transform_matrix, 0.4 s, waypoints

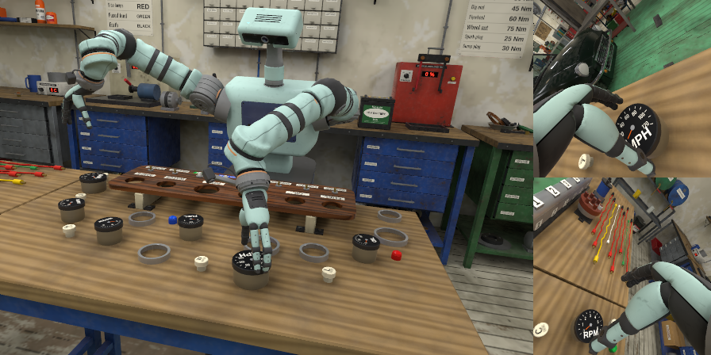R 460 -461 209, 0 0 -100, -34 -94 0, 81, tips 13 -10 103, 20 89 104, 5 90 105. L 727 94 57, 1 0 -100, -85 -52 -1, 81, tips 13 10 103, 20 -89 104, 6 -90 105. Base. Camera 1295 215 390, -94 -17 -30, -20 98 6
right matrix: 0.939 -0.345 -0.002 0.460 -0.345 -0.939 0.003 -0.461 -0.003 -0.002 -1.000 0.209; gripper: 0.081; thumb: 0.013 -0.010 0.103; index: 0.020 0.089 0.104; middle: 0.005 0.090 0.105
left matrix: 0.524 -0.852 0.006 0.727 -0.852 -0.524 0.001 0.094 0.002 -0.005 -1.000 0.057; gripper: 0.081; thumb: 0.013 0.010 0.103; index: 0.020 -0.089 0.104; middle: 0.006 -0.090 0.105
base: 0.000 0.000 0.000

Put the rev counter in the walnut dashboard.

left matrix: 0.526 -0.850 0.007 0.727 -0.850 -0.526 0.001 0.093 0.002 -0.006 -1.000 0.044
